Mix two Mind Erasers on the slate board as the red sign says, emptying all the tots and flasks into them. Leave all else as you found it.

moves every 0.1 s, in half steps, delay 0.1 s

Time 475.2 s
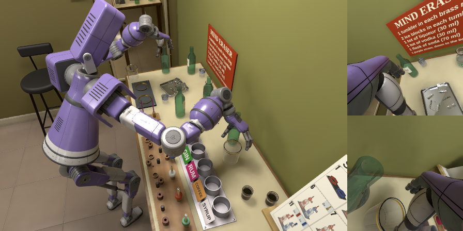C544 R560707422487597479585500447096t515488623i521606624m504606625r487607622e491672393 L478672568500600500429500430096t515512623i521394624m504394625r487393622e403669570

hold
hold
R499508498
R499520498
R498538497
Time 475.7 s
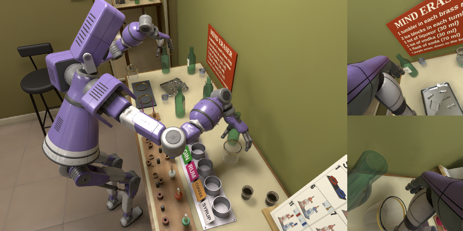C544 R560709422487597478585500448096t515488623i521606624m504606625r487607622e491673393 L478672568500600500429500430096t515512623i521394624m504394625r487393622e403669570

R499550498501502502500t500502501i500498501m500497500r500497500
R499550498t500505501i500495501m500495500r500495500e499504498
R500544500500500500500t500504501m500495500r500495500e500504500
R500528500t500506501i500494500m500495500r500495500e500504500
R500518500i500495500m500495500r500495500
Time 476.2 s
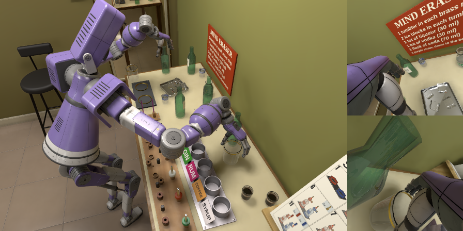C544 R559720421486597478585500447094t515492624i521600625m504601625r488601622e491674392 L478672568500600500429500430096t515512623i521394624m504394625r487393622e403669570

R500510500t500501500i500495500m500495500r500495500
Ri500495500m500495500r500495500
Rt500498500i500495500m500495500r500495500
Ri500495500m500495500r500495500
Ri500495500m500495500r500495500
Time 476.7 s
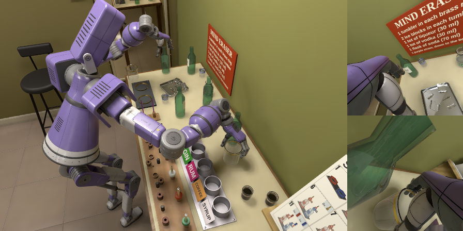C544 R559722421486597478585500447084t515494624i521591625m504593625r488593622e490675392 L478672568500600500429500430096t515512623i521394624m504394625r487393622e403669570

Ri500495500m500495500r500495500
Ri500500501m500495500r500495500
Rt500502500i500499500m499500500r500495500
Rt500510502i500495500m500499500
Rt500518503i500490500m500496500
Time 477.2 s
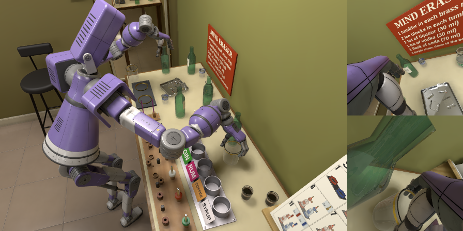C544 R559722421486597478585500447081t515493624i521589626m504589625r488585622e490675392 L478672568500600500429500430096t515512623i521394624m504394625r487393622e403669570

R500498500t500521503i500488500m501494500
R500488500t499518502i500487500m500493499r500496500
R500474500500498500500i499485499m500491499
R498448507500490500500t499515501
R492428516500480500500
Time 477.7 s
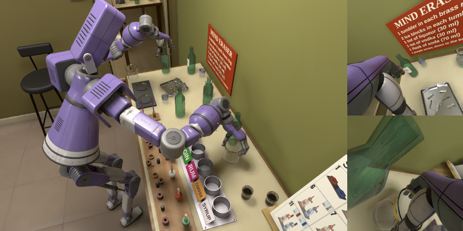C544 R559719421487597478586500448075t516500626i521589625m504589626r487585622e490674392 L479672568500600500429500430096t515512623i521394624m504394625r487393622e403669570

R481412532500470500500
R469412545500464500500
R457414559500460500500
R447428567501460502500
R440436570501460502500
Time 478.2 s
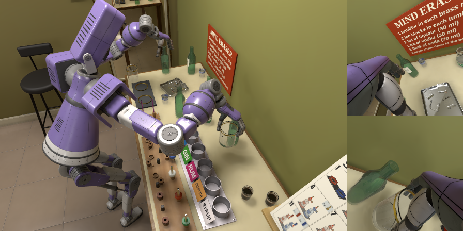C544 R552697433494597475597500476074t516499625i521588625m503589626r487584622e490664389 L478672568500600500429500430096t515512623i521394624m504394625r487393622e403669570

R433444570500460500500
R425450571500460500500
R423458570501462502500t498515502m501493499r501496499e515512524
R421462571501462502500e518504524
R417466572500460503500e521500529
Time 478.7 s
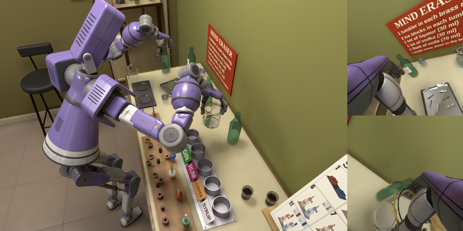C544 R534684451504597474599499511075t515498625i521588625m504589626r487584622e492666392 L478672568500600500429500430096t515512623i521394624m504394625r487393622e403669570

R415472570500460503500e524496539
R413474570500462500500e524482539
R411480571500462500500e525472544
R408482574501462502500e527468550
R408486574500464503500e529464559
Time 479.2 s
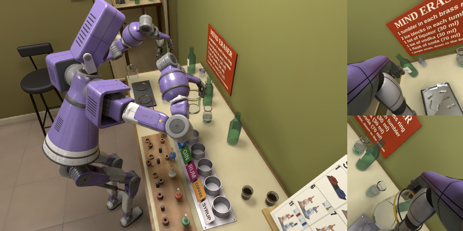C544 R512678469513596476589499545076t515498625i521588625m504589626r488584621e498663401 L478672568500600500429500430096t515512623i521394624m504394625r487393622e403669570

R408488571500468503500e528462571
R407492572501470502500e528466581
R408498574501470502500e524468592
R411502574501474502500e516456598
R409506575501476502500e508444601
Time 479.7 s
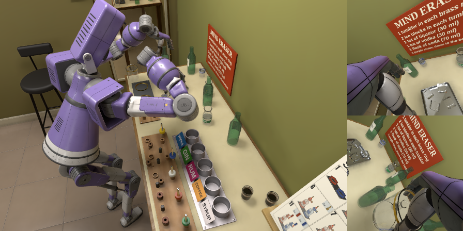C544 R489676488518596481573500569076t515498625i521588625m504589626r488584621e504654420 L478672568500600500429500430096t515512623i521394624m504394625r487393622e403669570

R411510574501480502500e495436601
R412512573501484502500e484428602
R415520573500488503500e470428607
R417524576501492502500e457424607
R420530577e445422603
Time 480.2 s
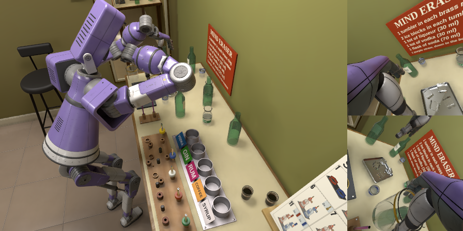C544 R466680507520596483562501579076t515498625i521588625m504589626r488584621e502637448 L478672568500600500429500430096t515512623i521394624m504394625r487393622e403669570

R424538576e438446608
R430546577500500500500e444486612
R437554577e447514607
R446564575
R454572569
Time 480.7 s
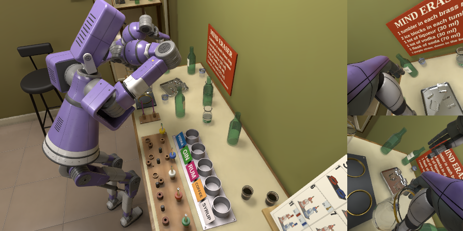C544 R448693527521596483561501579076t515498625i521588625m504589626r488584621e488628476 L478672568500600500429500430096t515512623i521394624m504394625r487393622e403669570

R468576554t500516502i499487500r500496500
R480572537
R491554522
R497534510e494516512
R498516501
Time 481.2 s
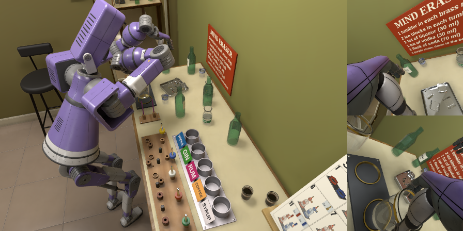C544 R442710538521596483561500579076t515498625i521588626m504589626r487584622e480639492 L478672568500600500429500430096t515512623i521394624m504394625r487393622e403669570

hold
hold
hold
R504502502
R504510502501500502500
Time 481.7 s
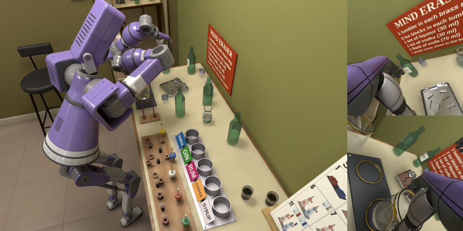C544 R442711538521596484561500579076t515498625i521588626m504589626r487584622e480640493 L478672568500600500429500430096t515512623i521394624m504394625r487393622e403669570

R502518503
R501522502
R501522502
R500520500t500512501i499490500m500495499r501497500
R500514500t500504501i500497500m500498500r500499500
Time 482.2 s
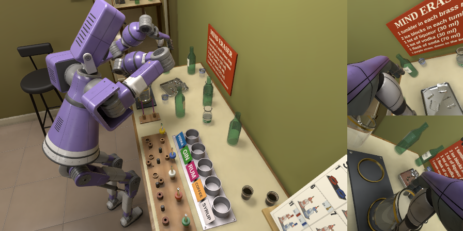C544 R442717539520597484561500579075t515498625i521588626m504589626r487584622e480643493 L478672568500600500429500430096t515512623i521394624m504394625r487393622e403669570

R500506500t500499500i500501500m500501500r500501500
R500502500t500498500i500501500
Rt499499500i500501500m500502500r500502500
Rt499499500i500502500m500502500r500502500
Rt499497499i500507500m500507500r500508500
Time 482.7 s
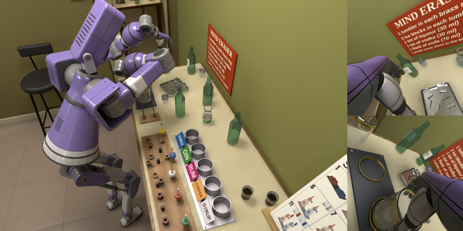C544 R442719539520597484561500579083t515494625i521591626m504592626r487587622e480645494 L478672568500600500429500430096t515512623i521394624m504394625r487393622e403669570

Rt500495499i500516498m500517499r500514499
Ri500513498m500513499r500515500
Rt500497499r500509500
Ri500501500m500501500r500506500
R500498500r500504500 L498500501
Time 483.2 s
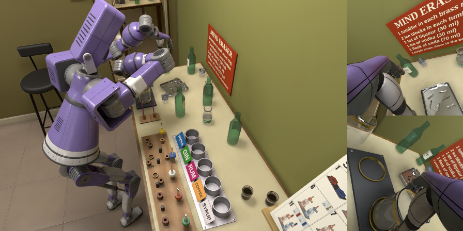C544 R442718539520597484561500579096t515489623i521606624m504607625r487604622e480644494 L478672568500600500429500430096t515512623i521394624m504394625r487393622e403669570

R500488500 L492502506
R500476500 L481504512e476496515
R505458496501498502500 L465512523500502500500e448494531
R514444489502496503500 L448518534500504500500e425490541
R535438474505492506500 L429530543500504500500e403494544
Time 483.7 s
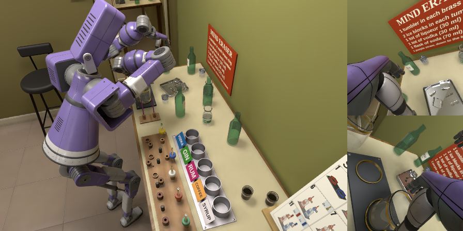C544 R443712538519597485560500580096t515488623i521606624m504607625r487607622e481642492 L473674572500600500428500430096t515512623i521394624m504394625r487393622e398668573

R558436457506490511500 L420536547500504500500e396506538
R572436446508488514500 L415542546498504501500e393522527
R577438443508488514500 L413540544498504501500
R579442439506490511500 L411542541498504501500
R582442436504492509500e540502343 L409546538500504500500
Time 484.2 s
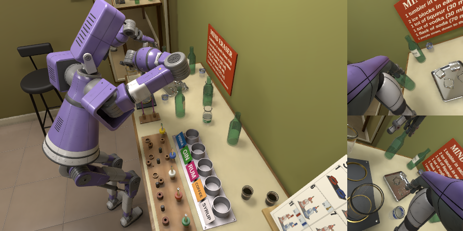C544 R459695526510599493552501585096t515488623i521606624m504607625r487607622e497635464 L452684584500600500426500433096t515512623i521394624m504394625r487393622e371671582

R582446436505492506500e523504343 L409548532500504500500
R582450436505494506500 L411550531
R584452435503494508500 L415554533498502501500
R584452435503494508500 L421558534
R577456440502494506500 L429556533
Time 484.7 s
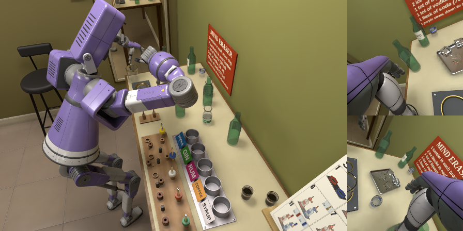C544 R480682509503600498546500589096t515488623i521606624m504607625r487607622e502638425 L428697593500600500424500435096t515512623i521394624m504394625r487393622e342676580

R566464451502496503500 L446548528
R549474466502498503500 L464534522
R532486479501498502500 L481522514
R514494489 L490512507
hold
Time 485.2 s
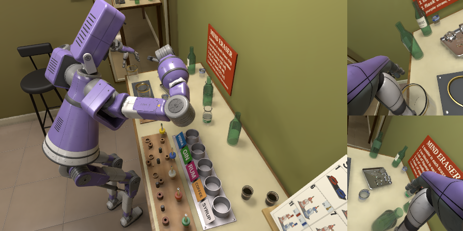C544 R493674499500600501543499590096t515488623i521606624m504607625r487607622e498645406 L418707598500600500424500435096t515512623i521394624m504394625r487393622e325673574

R500500500
hold
hold
hold
L501508502
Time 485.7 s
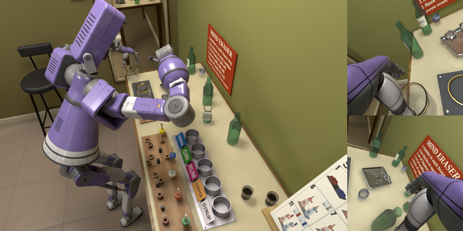C544 R494674499500600500544499590096t515488623i521606624m504607625r487607622e498645405 L418707598500600500424500435096t515512623i521394624m504394625r487393622e325673574

L502520503
L501538504
L501548504501502502500t500498501i500502501m500503500r500503500
L500550503t500496501i500505501m500505500r500505500
L501540502502500499500t500496501m500505500r500505500
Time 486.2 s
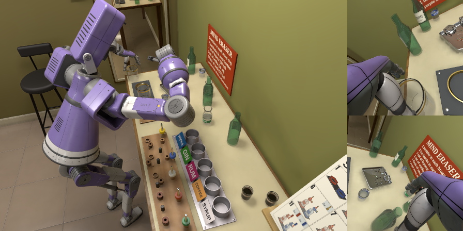C544 R494674499500600500544499590096t515488623i521606624m504607625r487607622e498645405 L418715599499600500423500436096t515511623i521396625m504395625r488395622e325674574

L500528500t500494501i500506500m500505500r500505500
L500518500t500494500i500505500m500505500r500505500
L500508500t500495500i500505500m500505500r500505500
Lt500502500i500505500m500505500r500505500
Li500505500m500505500r500505500
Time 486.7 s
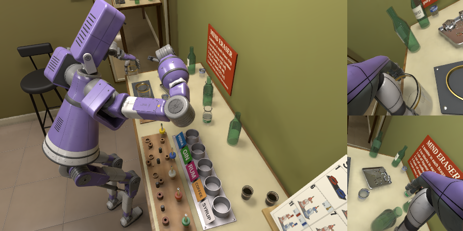C544 R494674499500600500544499590096t515488623i521606624m504607625r487607622e498645405 L418721599500600501423500436083t515503624i521405625m504404625r488404622e324676573

Li500505500m500505500r500505500
Li500505500m500505500r500505500
Li500505500m500505500r500505500
Li500501500m500505500r500505500
Li500501500m499500500r500505500
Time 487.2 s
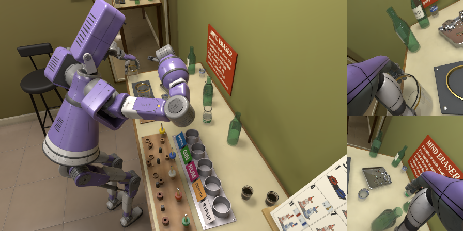C544 R494674499500600500544499590096t515488623i521606624m504607625r487607622e498645406 L418721599500600501423500436081t515507624i521412625m504411625r488412622e324676573

Lt500491502i500504500m500501500r500504500
Lt500482503i500509500m500503500
Lt500477502i500512500m501506499
L500492500t500481502i500513500m500507499r500503500
L500482497t499484501i499514500m500509499r500504500
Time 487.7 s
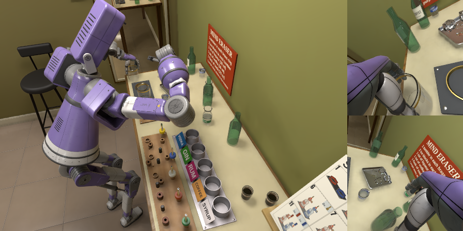C544 R494674499500600500544499590096t515488623i521606624m504607625r487607622e498645406 L418721599500600501423501436074t516500626i521412625m504410625r488415622e324676573

L509472488i499515499r500505500
L518466474
L534464455
L545466437498500501500
L550474423
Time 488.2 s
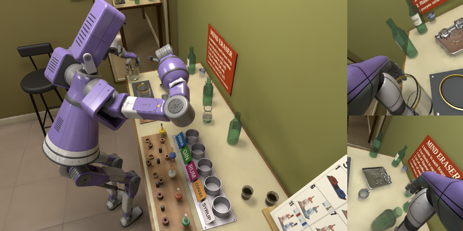C544 R494674499501600500544499590096t515488623i521606624m504607625r487607622e498645406 L423714592500600501424500436074t515501625i521413625m504412625r487417622e328677574

L549480419
L545486427
L537492440
L526498458
L515500474
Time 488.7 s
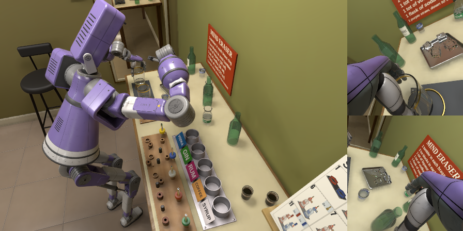C544 R494674499501600500544499590096t515488623i521606624m504607625r487607622e498645406 L434710574500600500424500436074t515501625i521413625m504412625r487417622e344685578

L506500488
hold
hold
L499506498
L500512497
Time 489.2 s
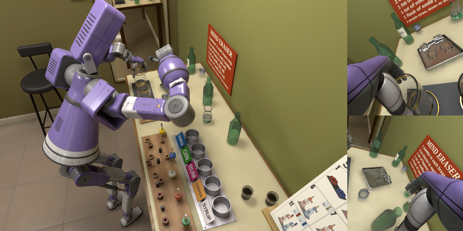C544 R494674499500600500544499590096t515488623i521606624m504607625r487607622e498645406 L435710572500600500424500436074t515501625i521413625m504412625r487417622e348686578

L500520497499500498500
L500526497
L499526498
L500522500t499488501i499509500m501505499r500502500
L500514500t500496501i500503500m500502500r500501500
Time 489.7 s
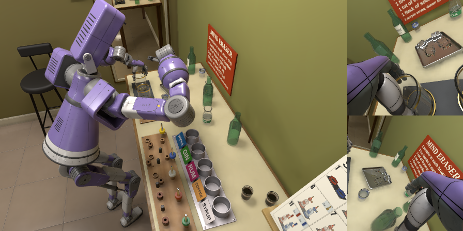C544 R494674499500600500544499590096t515488623i521606624m504607625r487607622e498645405 L435716571500600499424500436074t515501625i521413625m504412625r487417622e346688577

L500508500t500501500i500499500m500499500r500499500
Lt500501500i500499500m500499500r500499500
Lt500501500i500498500m500498500r500498500
Lt500501500i500498500m500498500r500497500
Lt500504499i500493500m500493500r500493500
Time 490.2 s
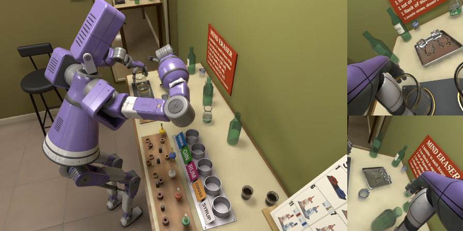C544 R494674499500600500544499590096t515488623i521606624m504607625r487607622e498645405 L435718571501600500424500436080t515505625i521411625m504410625r487415622e346689576

Lt500507498i500485499m500485500r500483500
Li500486499m500486500r500482500
Lt500504499
Lr500494499
hold
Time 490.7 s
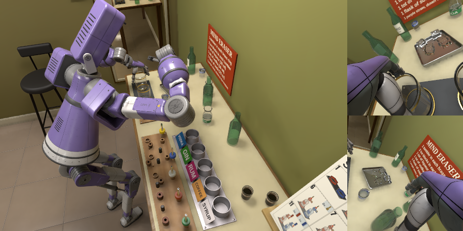C544 R494674499500600500544499590096t515488623i521606624m504607625r487607622e498645405 L435718571500600499424500436096t515512623i521394624m503394626r487395622e346689576

hold
hold
hold
hold
hold
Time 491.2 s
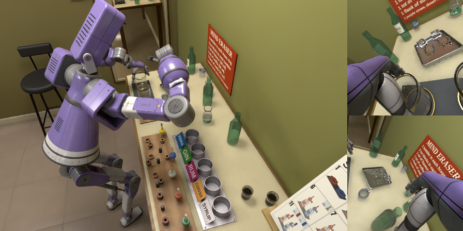C544 R494674499500600500544499590096t515488623i521606624m504607625r487607622e498645406 L435718571500600499424500436096t515512623i521394624m503394626r487393621e346689576

hold
hold
hold
hold
hold
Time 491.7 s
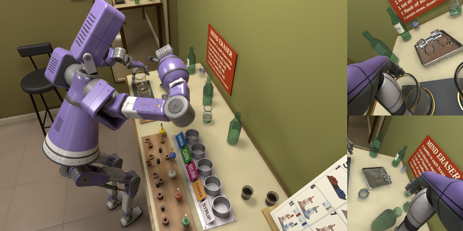C544 R494674499500600500544499590096t515488623i521606624m504607625r487607622e498645406 L435718571500600499424500436096t515512623i521394624m503394626r487393621e346689576

hold
hold
hold
hold
hold
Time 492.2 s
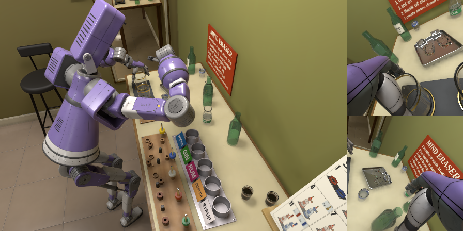C544 R494674499500600500544499590096t515488623i521606624m504607625r487607622e498645406 L435718571500600499424500436096t515512623i521394624m503394626r487393621e346689576

hold
hold
hold
hold
hold
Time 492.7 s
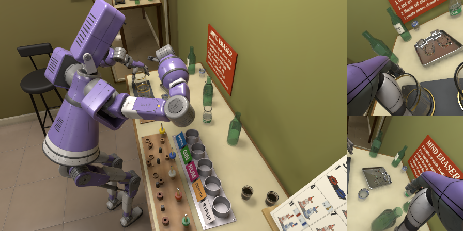C544 R494674499500600500544499590096t515488623i521606624m504607625r487607622e498645406 L435718571500600499424500436096t515512623i521394624m503394626r487393621e346689576

hold
hold
hold
hold
hold
